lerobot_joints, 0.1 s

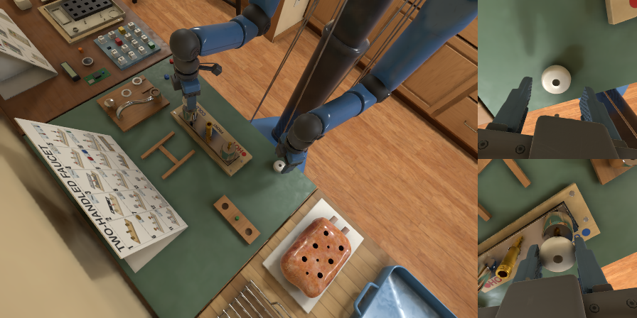R joints -5 12 99 0 -111 26, 500 -181 1005, 0 0 -100, -36 -93 0, 43. L joints -8 -7 110 0 -102 -22, 386 173 939, 0 0 -100, -50 -87 0, 63. Torso joints 830. Base. Camera 806 243 1702, -37 -21 -91, -71 69 13
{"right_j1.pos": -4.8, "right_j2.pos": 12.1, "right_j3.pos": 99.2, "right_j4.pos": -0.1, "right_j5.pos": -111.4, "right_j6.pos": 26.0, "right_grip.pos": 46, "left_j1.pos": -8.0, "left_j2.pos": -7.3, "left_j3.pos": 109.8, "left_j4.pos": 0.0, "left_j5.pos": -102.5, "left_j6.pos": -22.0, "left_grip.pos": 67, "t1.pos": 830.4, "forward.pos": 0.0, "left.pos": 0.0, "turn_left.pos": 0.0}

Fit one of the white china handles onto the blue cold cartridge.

{"right_j1.pos": -4.8, "right_j2.pos": 11.5, "right_j3.pos": 97.0, "right_j4.pos": -0.1, "right_j5.pos": -108.6, "right_j6.pos": 26.0, "right_grip.pos": 34, "left_j1.pos": -8.0, "left_j2.pos": -7.3, "left_j3.pos": 109.8, "left_j4.pos": 0.0, "left_j5.pos": -102.5, "left_j6.pos": -22.0, "left_grip.pos": 67, "t1.pos": 830.4, "forward.pos": -0.1, "left.pos": 0.1, "turn_left.pos": 0.0}
